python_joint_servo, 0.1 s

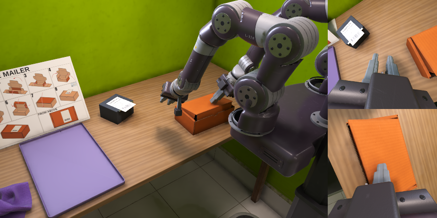R joints -18 0 86 74 -62 -16 -3, 416 -18 119, 36 37 -85, 93 -15 33, 0. L joints 9 -17 92 83 -27 -22 -18, 461 213 175, 68 -6 -73, -47 -80 -37, 21. Torso joints 771. Base. Camera -339 771 790, 68 -47 -56, -55 -83 2
right.servo_j([-0.308, -0.008, 1.500, 1.289, -1.086, -0.282, -0.045])
right.gripper.move(0.000)
left.servo_j([0.153, -0.303, 1.602, 1.447, -0.466, -0.379, -0.316])
left.gripper.move(0.021)
torso.move(0.771)
base.move(0.000, 0.000, 0.000)

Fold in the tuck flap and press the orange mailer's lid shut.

right.servo_j([-0.304, 0.046, 1.558, 1.198, -1.047, -0.296, -0.086])
left.servo_j([0.147, -0.204, 1.685, 1.211, -0.106, -0.403, -0.937])
left.gripper.move(0.026)
